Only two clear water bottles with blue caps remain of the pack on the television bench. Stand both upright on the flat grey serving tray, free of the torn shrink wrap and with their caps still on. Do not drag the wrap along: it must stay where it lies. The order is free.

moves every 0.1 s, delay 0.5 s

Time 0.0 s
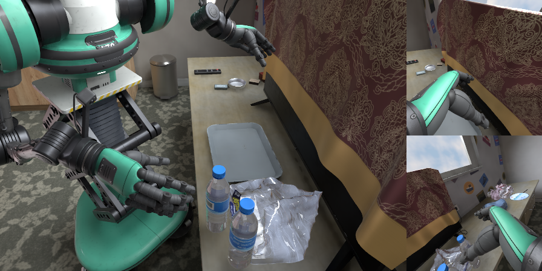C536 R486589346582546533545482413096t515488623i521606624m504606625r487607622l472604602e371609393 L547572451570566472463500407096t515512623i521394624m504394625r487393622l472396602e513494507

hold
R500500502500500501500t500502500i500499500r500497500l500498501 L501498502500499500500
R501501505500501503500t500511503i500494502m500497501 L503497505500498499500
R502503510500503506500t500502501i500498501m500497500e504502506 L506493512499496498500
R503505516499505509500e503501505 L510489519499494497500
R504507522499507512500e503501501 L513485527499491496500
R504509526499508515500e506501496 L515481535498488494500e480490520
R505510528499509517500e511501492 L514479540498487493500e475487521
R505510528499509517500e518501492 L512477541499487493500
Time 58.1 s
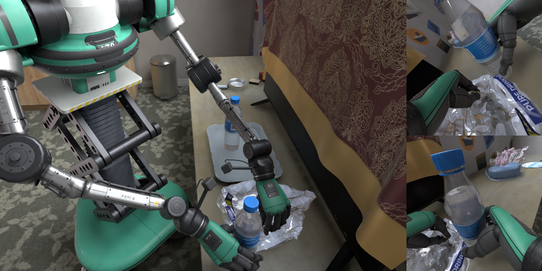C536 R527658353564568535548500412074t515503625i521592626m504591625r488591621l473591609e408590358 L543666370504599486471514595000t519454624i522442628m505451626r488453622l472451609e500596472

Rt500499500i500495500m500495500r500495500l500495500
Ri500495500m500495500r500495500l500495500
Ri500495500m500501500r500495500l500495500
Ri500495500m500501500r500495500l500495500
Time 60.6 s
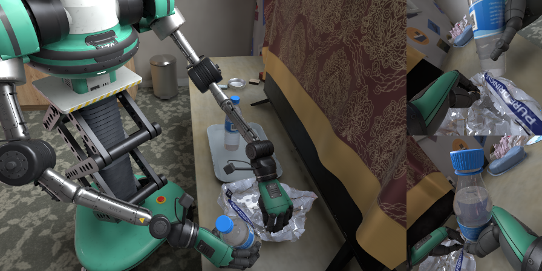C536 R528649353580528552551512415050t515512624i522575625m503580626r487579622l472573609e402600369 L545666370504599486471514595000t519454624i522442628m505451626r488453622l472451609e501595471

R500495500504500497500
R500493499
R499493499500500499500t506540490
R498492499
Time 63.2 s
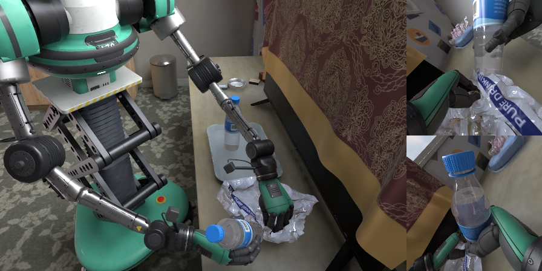C536 R527643353584502555553518417048t514514624i520574625m503580626r486581621l471572609e403602373 L545665369504599485471515594000t519454624i523442628m505451626r488453622l472451609e501595471

hold
hold
Ri499482495m501485496r501494499l504497500
hold
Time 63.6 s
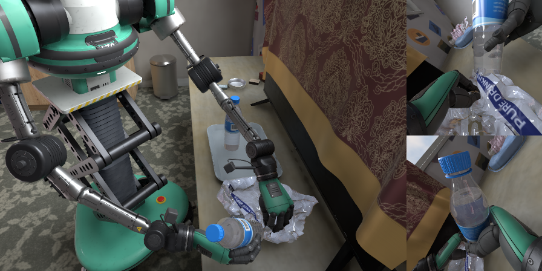C536 R527642353584498555554519418048t513514624i520574625m503580626r486581621l471573609e404602373 L545665369504599485471516594000t520454624i523442628m505451626r488453622l472451609e501595471

hold
R499493498500500500500
R499491498499500501500t510538489
R498489498498499502500t509538490r501494500l503498500
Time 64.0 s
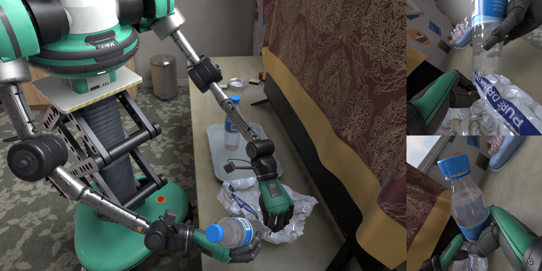C536 R527641353584495554554519418047t509514624i521572625m503580626r487583622l469574609e404602374 L545665369504599485471515594000t520454624i523442628m505451626r488453622l472451609e501595471

R498488497497499502500
R498487496497500502500
R499487497497500503500
R499486497496498502500
R499486496495496500500
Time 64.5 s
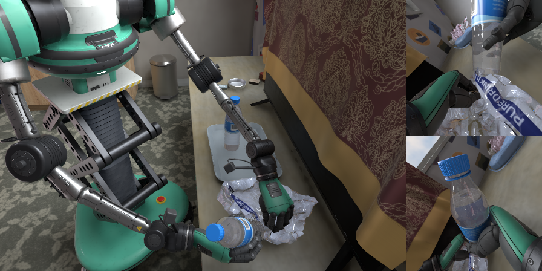C536 R527640353584497554554519418047t509514624i521572625m503580626r487583621l469575609e402602373 L545665369504599485471516594000t520454624i523442628m505451626r488453622l472451609e501595471

R499486494494495499500
R500486493494494499500
R500486494494494500500
R499487494494495501500e498493488
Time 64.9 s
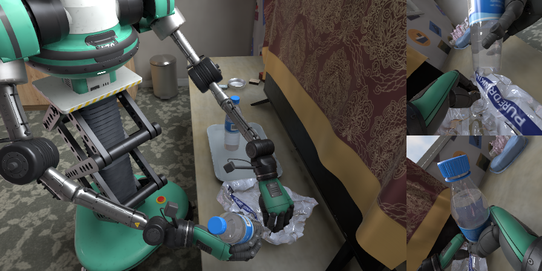C536 R527638354583504555553518417046t508515623i520572625m503580626r487583622l468575609e399601369 L544664369503599484471516594000t520454624i523442628m505451626r488453622l472451609e501595471

R498489495496499501500e495496492
R497491496500504502500e491498494 Lt498467479
R497492497502507504500e488499495 Lm500504497
R496492498503508505500 Lm500502498
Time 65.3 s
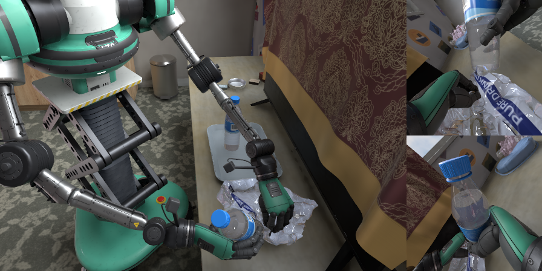C536 R527635353579509561560511420046t508515623i520572625m503580626r487583622l468575609e400598364 L544664369503599484471516594000t522453623i523441628m505453625r488453622l472451609e501595471

R496492497503508504500
R496493497502508504500
R497492498502508504500 Lm500501500
R496492498503508505500
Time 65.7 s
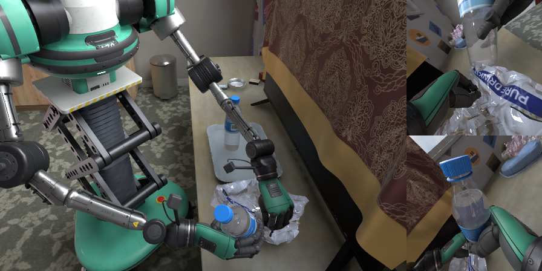C536 R527634353579513560559510420046t509515624i520572625m503580626r487583622l468575609e398598364 L544664369504599485471516594000t524451622i522439628m505460621r488453622l472451609e501595471

R497493498502506504500
R497493497
R498494496499499500500
R498494494497496498500
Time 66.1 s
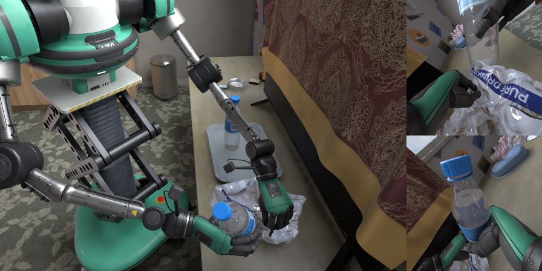C536 R527633353584516551549517414046t509515624i520572625m503580626r487583622l468575609e394599364 L544664369504599485471516594000t524450622i522439628m505461620r488453622l472451609e501595471

R499494493496494497500
R499494493496493497500
R499494494497495498500
hold
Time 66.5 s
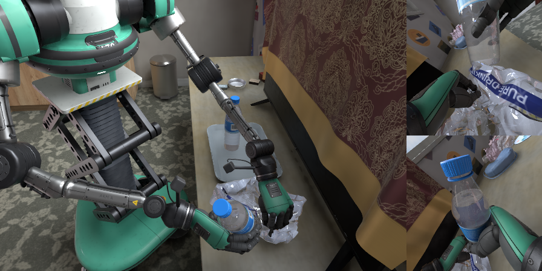C536 R527633354587518546543521412046t509515624i520572625m503580626r487583622l468575609e394599364 L544664369504599485471516594000t524450622i522438628m505461620r488453622l472451609e501595471

hold
hold
hold
hold
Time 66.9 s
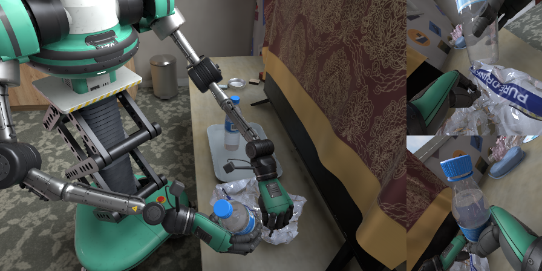C536 R527633353583517553551516415046t509515624i520572625m503580626r487583622l468575609e395598363 L544664369504599485471516594000t524450622i522438628m505461620r488453622l472451609e501595471

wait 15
R498494495498497499500 L503508506
R499494494497495497500 L503509507
R500494493496494497500 L503510507
R500494494496494497500
R499493494498495498500 L503510507
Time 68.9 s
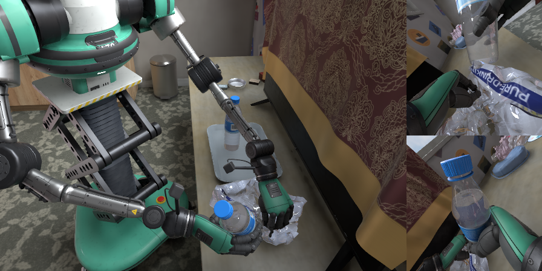C536 R527633353583517554552515416046t509515624i520572625m503580626r487583622l468575609e395598363 L544664369504599485471516594000t524450622i522438628m505461620r488453622l472451609e501595471

L504511508
R497493495501503501500 L504511508
R497493496503506502500 L504512508t496470481
R496493497504508502500 L503512509
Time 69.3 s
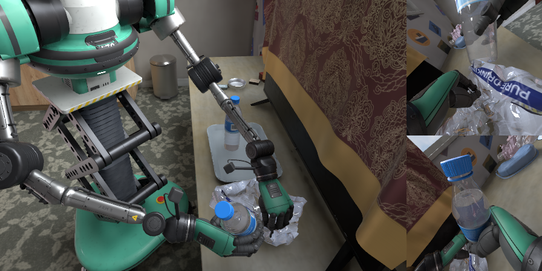C536 R527633353578516560559509420046t509515624i520572625m503580626r487583622l468575609e398597362 L545665369504599485471516594000t525449622i522438628m505461620r488453622l472451609e501595470

R496493497504508502500 L503512509
R496492497504508503500 L504513509
R496492496504507503500 L504513509
R496492496504507503500 L504513509
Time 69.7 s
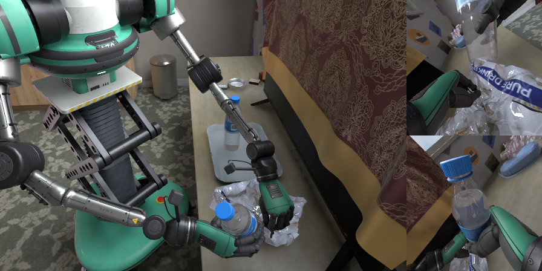C536 R527633353579516559558511419046t509515624i520572625m503580626r487583622l468575609e397597362 L545666369504599484471516594000t525449621i522438629m505461620r488453622l472451609e501595470

R496492497503507502500 L504513510
hold
R497491495499500500500
R498490494497497499500
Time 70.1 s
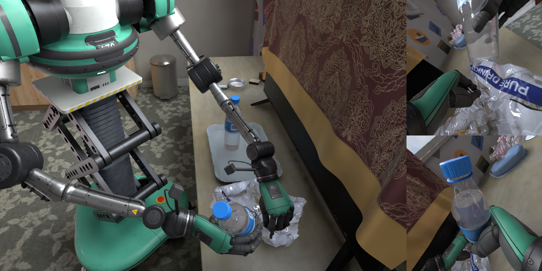C536 R527633354584516551548519414046t508515623i520572625m503580626r487583622l468575609e395599364 L545666369504599484471517594000t525448621i522437629m505461620r488453622l472451609e501595470

R499491493496495499500
R499491493495494498500 L504512509
R498490492495494498500
R498490493497496499500
